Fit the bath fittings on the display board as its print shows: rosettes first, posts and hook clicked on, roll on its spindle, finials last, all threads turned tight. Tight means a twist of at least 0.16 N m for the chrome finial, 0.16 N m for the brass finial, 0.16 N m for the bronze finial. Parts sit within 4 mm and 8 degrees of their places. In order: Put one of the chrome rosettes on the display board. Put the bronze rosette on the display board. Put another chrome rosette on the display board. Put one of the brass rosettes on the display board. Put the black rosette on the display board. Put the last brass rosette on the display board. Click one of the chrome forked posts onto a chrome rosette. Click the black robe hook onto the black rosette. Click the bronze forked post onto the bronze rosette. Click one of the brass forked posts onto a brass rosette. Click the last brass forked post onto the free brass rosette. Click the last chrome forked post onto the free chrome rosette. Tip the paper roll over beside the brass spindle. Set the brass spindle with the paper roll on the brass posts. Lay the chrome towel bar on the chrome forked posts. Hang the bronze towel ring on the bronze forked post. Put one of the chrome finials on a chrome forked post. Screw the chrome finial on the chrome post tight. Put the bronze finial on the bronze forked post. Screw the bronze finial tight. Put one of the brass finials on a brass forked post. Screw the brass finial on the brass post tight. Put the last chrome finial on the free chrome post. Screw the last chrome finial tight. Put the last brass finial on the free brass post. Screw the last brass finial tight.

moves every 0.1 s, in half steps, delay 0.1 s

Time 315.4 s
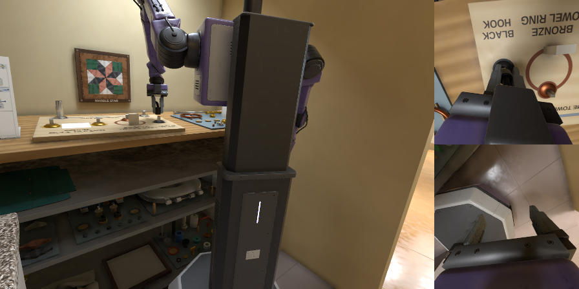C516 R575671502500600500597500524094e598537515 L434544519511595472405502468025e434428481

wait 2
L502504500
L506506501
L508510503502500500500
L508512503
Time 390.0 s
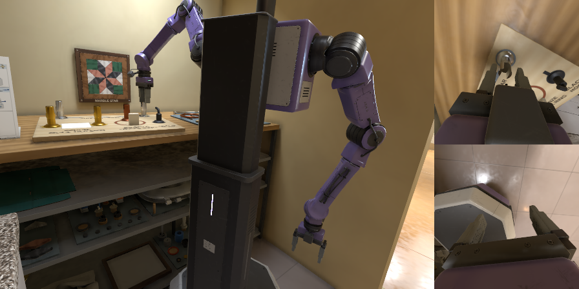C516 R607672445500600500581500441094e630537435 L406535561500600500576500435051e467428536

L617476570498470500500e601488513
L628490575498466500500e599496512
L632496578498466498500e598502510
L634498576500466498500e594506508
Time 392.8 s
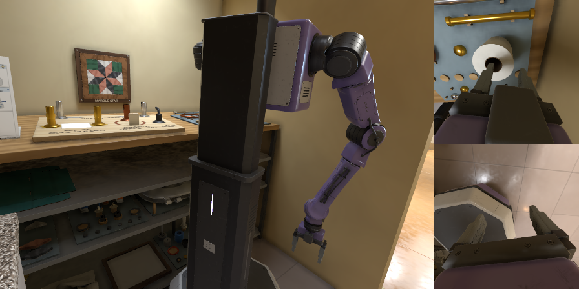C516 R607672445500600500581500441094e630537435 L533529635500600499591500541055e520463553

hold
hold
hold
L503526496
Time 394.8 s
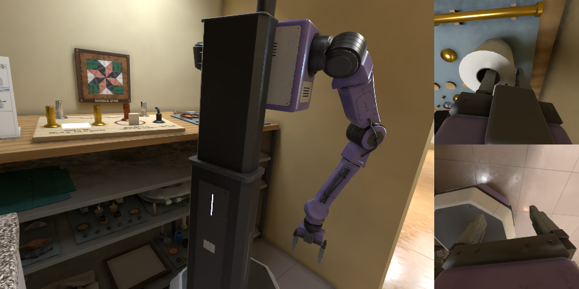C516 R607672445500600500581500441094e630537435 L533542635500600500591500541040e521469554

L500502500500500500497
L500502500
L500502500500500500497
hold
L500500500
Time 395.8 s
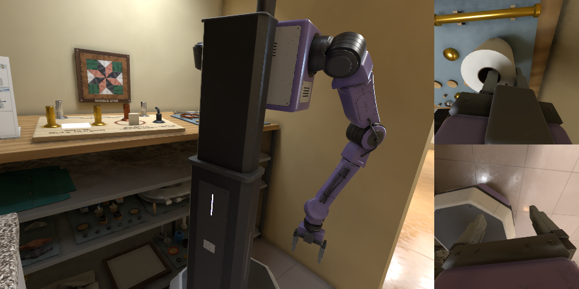C516 R607672445500600500581500441094e630537435 L533538635501600500591500541035e521467554

L500484500
hold
hold
hold
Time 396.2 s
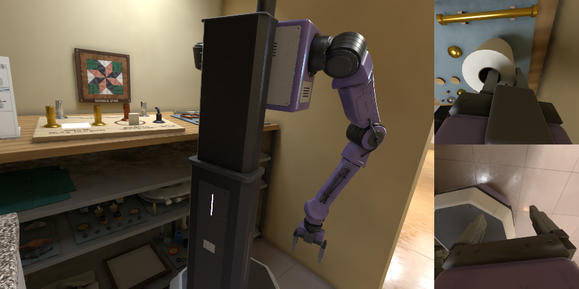C516 R607672445500600500581500441094e630537435 L533535635501600500591500541035e521465553

hold
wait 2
L502494502505498491500
L504488503513496482500
L506480503518494470500
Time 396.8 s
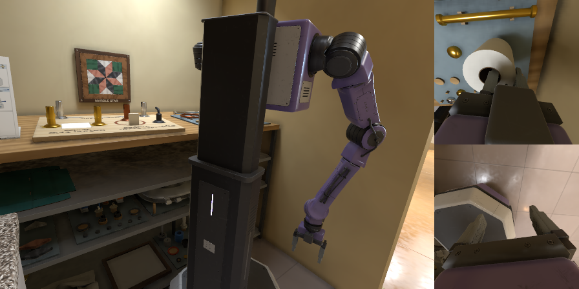C516 R607672445500600500581500441094e630537435 L534534635504600502591495542034e522463552

L506478503523494465500
L501476504526494459500
L499478504528494458500
L495482503526492457500
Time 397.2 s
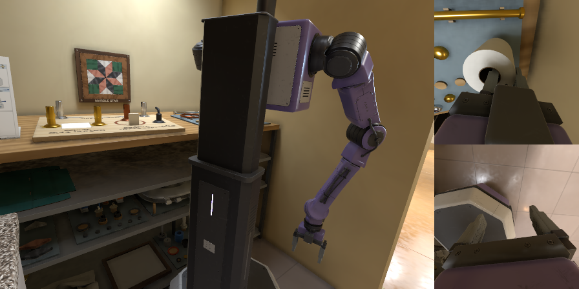C516 R607672444500600500581500441094e630537435 L535531636522597514587474542034e523454549

L492484503526492457500
L490486503526492457500e457448492
L488486502526494457500e448454496
L484486502526494457500e437460501
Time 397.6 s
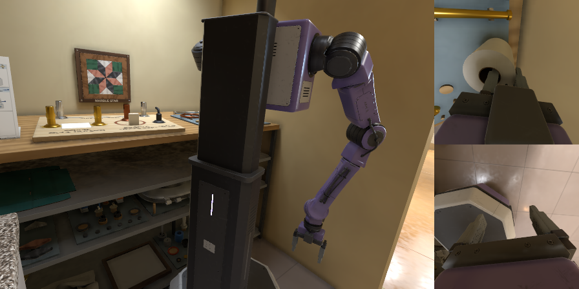C516 R607672445500600500581500441094e630537435 L533528637543585529576448540034e518444546

L482488501526494457500e426466505
L482488499528492458500e416474510
L480490499528492458500e411482513
L480490499528494458500e407492515
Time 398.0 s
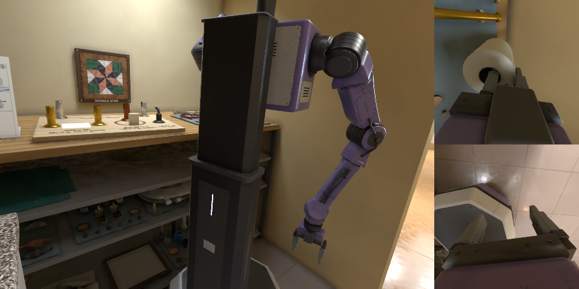C516 R607672445500600500581500442094e630537435 L531526637560568542559427533034e507439547

L478490499527494455500e406504519
L478492499527494455500
L478492501527494455500
L478494501528492458500
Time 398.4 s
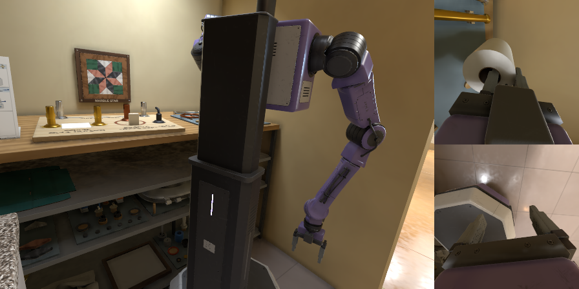C516 R607672445500600500581500441094e630537435 L527524637573541554536409521034e489440550

L480494499528494458500
L482498497528494458500
L480502497526494457500
L476520497522494463500
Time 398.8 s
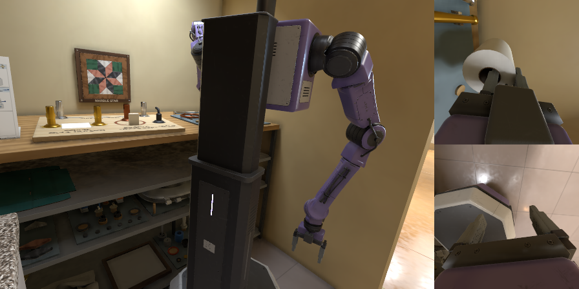C516 R607672445500600500581500441094e630537435 L524523637578515561513401507034e475448554

L470544496516496472500e453580519
L476566497
L484576498505498493500
L494560499
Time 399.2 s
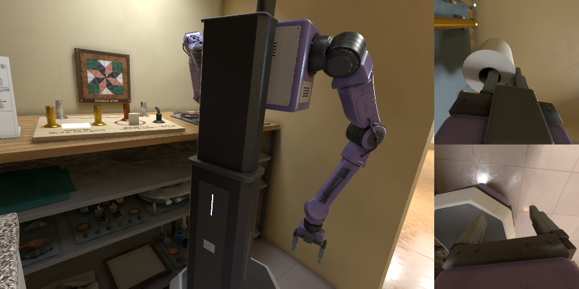C516 R607672445500600500581500442094e630537435 L521530636578501563501400501034e469458556

hold
hold
hold
hold
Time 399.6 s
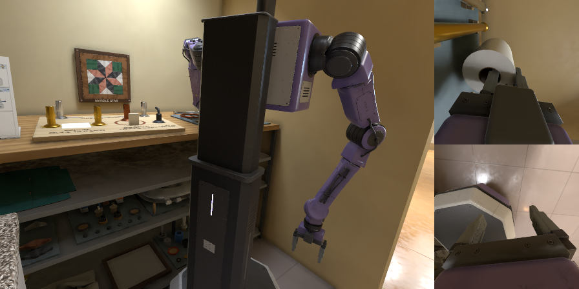C516 R607672445500600500581500441094e630537435 L520536636577500564500400500034e469464558

hold
L500502500
L500504498
L500506498
L500512498
L500514500
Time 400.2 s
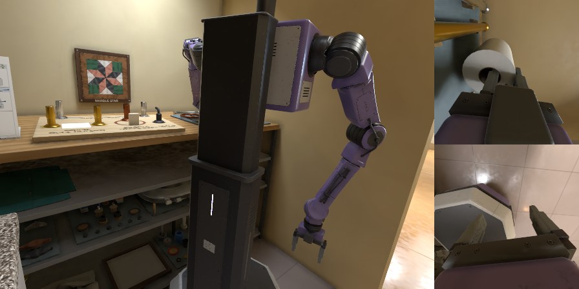C516 R607672445500600500581500441094e630537435 L520536636577500564500400500034e469465558

L500516500
L500516500
L500512500
hold
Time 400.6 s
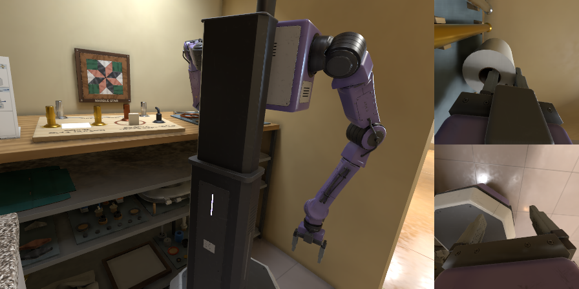C516 R607672445500600500581500442094e630537435 L520538636577500564500400500034e469466558

hold
hold
L500502500500500500521
hold
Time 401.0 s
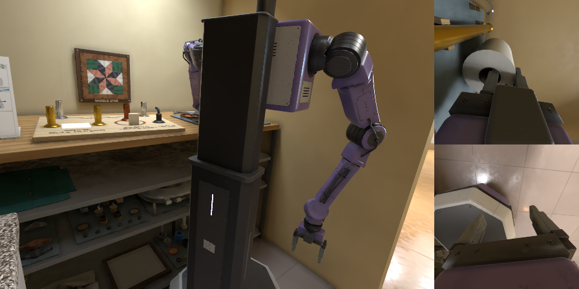C516 R607672445500600500581500441094e630537435 L520539636577500564500400500049e469467558

hold
L500502498
L498502498
L480502483
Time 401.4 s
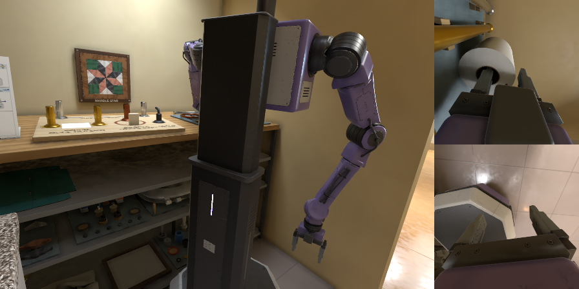C516 R607672445500600500581500441094e630537435 L520539636577500564500400500055e469467558

L459500466e471488490
L449490458e464474483
L453476465e468464481
L466474483490492501500e483452481
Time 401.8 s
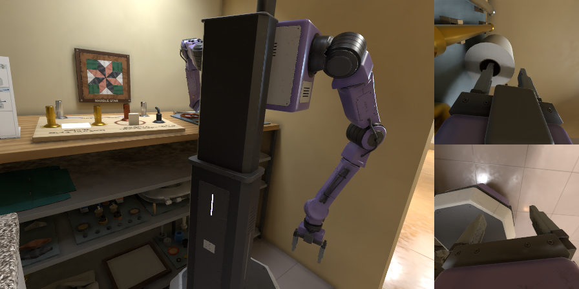C516 R607672445500600500581500442094e630537435 L514538631577501564500400500055e466465557

L474482500476480500497e500444484
L478494511461468502496
L480502515451458505500
L478506515445454506497
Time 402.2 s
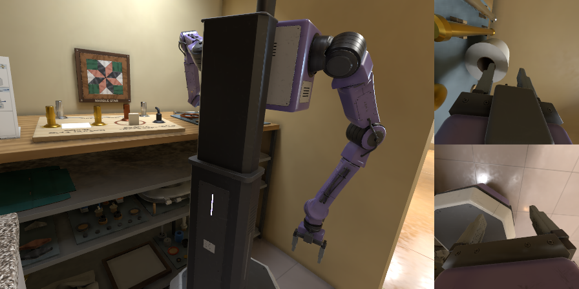C516 R607672445500600500581500442094e630537435 L510535631570510571500401514051e465457554

L476510513440452507500
L474512510440452507497
L474512510440450507500
L475512508441450505497
